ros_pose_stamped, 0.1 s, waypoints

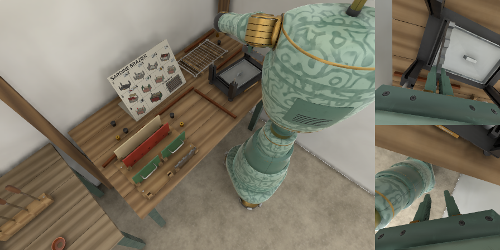R 266 31 905, 0 1 -100, 100 0 0, 31. L 473 233 954, 0 0 -100, -87 49 0, 8. Base. Camera -704 311 1912, 50 15 -85, 24 -97 -4
right_pose: {position: {x: 0.2655, y: 0.0307, z: 0.9052}, orientation: {x: -0.708, y: -0.706, z: -0.001, w: 0.005}}
right_gripper: {position: 0.0307}
left_pose: {position: {x: 0.4734, y: 0.2326, z: 0.9540}, orientation: {x: -0.504, y: 0.864, z: 0.000, w: 0.002}}
left_gripper: {position: 0.0078}
base: {forward: 0.0000, left: 0.0000, turn_left: 0.000}

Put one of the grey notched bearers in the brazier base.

right_pose: {position: {x: 0.2655, y: 0.0309, z: 0.9053}, orientation: {x: -0.710, y: -0.704, z: -0.002, w: 0.005}}
left_pose: {position: {x: 0.4781, y: 0.1967, z: 0.8960}, orientation: {x: -0.439, y: 0.898, z: -0.001, w: 0.002}}
left_gripper: {position: 0.0003}
base: {forward: 0.0000, left: -0.0001, turn_left: -0.001}
